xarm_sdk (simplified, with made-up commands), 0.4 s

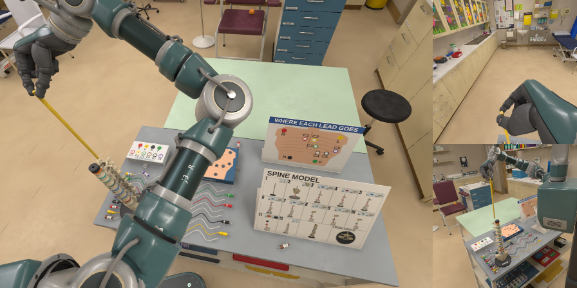R 454 -7 675, -54 37 -76, 52 85 4, 0, tips 15 37 124, 16 56 126, 6 44 68, -10 41 61, -22 40 55. Base. Camera 20 -324 969, 57 -8 -82, -20 -98 -5
arm.set_servo_cartesian([453.5, -7.4, 675.5, 176.8, -40.7, 150.6])
arm.set_gripper_position(0)
arm.move_thumb(15.1, 36.8, 124.4)
arm.move_index(16.2, 56.0, 125.7)
arm.move_middle(6.3, 43.8, 68.3)
arm.move_ring(-9.6, 41.5, 61.0)
arm.move_little(-21.7, 40.1, 54.8)
base.move(0.0, 0.0, 0.0)

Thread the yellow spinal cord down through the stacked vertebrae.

arm.set_servo_cartesian([453.9, -7.1, 668.5, 176.8, -40.7, 150.6])
arm.move_thumb(15.8, 42.5, 122.7)
arm.move_index(17.0, 50.5, 124.0)
arm.move_middle(6.3, 43.7, 68.1)
arm.move_ring(-9.6, 41.1, 61.2)
arm.move_little(-21.5, 40.1, 54.7)
